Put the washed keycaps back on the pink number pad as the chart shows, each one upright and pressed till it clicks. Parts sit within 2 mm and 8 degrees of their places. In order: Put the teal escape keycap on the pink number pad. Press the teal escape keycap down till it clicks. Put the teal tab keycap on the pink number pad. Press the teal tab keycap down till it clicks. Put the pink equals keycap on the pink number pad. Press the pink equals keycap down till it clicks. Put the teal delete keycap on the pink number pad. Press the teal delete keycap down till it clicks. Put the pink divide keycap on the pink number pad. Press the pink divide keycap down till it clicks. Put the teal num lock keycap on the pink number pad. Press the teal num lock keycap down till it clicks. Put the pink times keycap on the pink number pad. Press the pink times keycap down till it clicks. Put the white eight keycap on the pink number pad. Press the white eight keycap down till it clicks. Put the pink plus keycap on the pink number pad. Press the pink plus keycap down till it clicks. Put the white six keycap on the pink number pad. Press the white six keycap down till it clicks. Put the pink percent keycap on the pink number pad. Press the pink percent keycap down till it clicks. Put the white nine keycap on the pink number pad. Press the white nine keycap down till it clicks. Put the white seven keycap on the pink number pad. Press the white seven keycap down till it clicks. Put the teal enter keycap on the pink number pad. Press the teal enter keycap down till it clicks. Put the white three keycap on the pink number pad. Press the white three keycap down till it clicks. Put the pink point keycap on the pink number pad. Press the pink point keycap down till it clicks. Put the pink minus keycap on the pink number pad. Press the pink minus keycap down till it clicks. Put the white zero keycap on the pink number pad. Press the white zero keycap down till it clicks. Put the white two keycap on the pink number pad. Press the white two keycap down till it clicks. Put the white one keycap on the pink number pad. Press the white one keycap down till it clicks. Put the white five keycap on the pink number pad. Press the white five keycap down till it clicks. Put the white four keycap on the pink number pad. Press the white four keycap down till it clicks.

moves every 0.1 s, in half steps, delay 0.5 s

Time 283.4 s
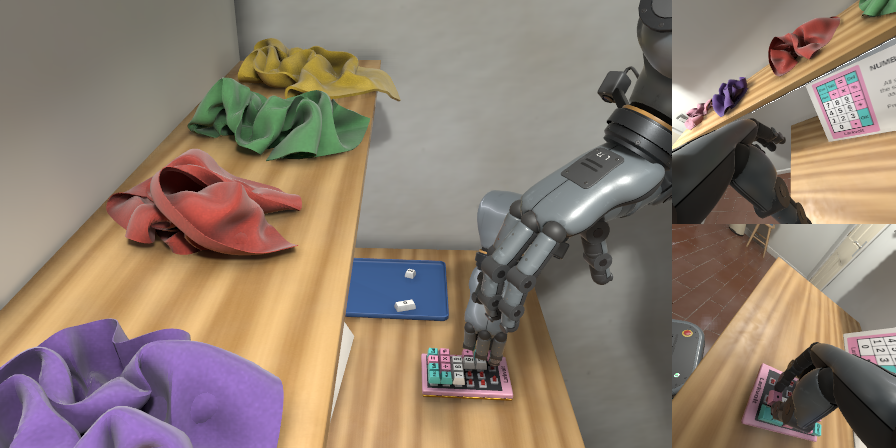C528 R555663448502598521465520409004t517531623i525559625m506544573r487540564e636613505 L544580370501600500595499532096t517513622i529394623m506393625r482393621e609542298

R500514502
R500510500
hold
hold
Rm500500499
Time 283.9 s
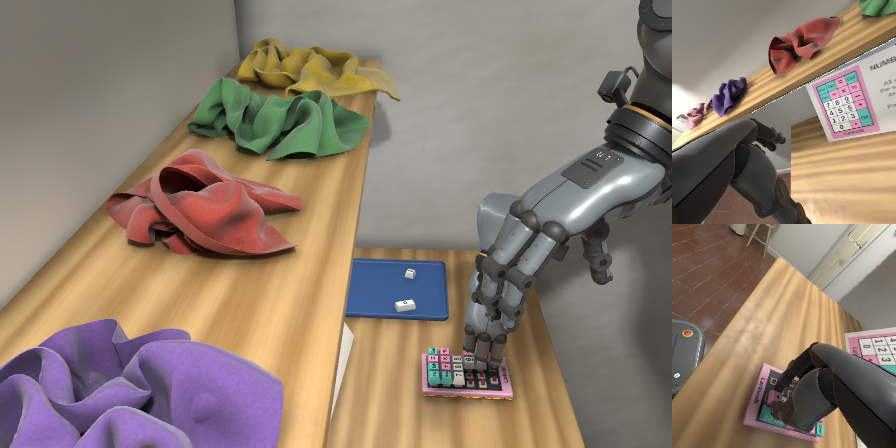C528 R555665448502598521464520409004t517531623i525559625m506544573r487540564e637613505 L544580370501600500595499532096t517513622i529394623m506393625r482393621e609542298

Rt500501500
Ri500499500
Rt500499500i500501500m500500501
Rt500499500i500502500
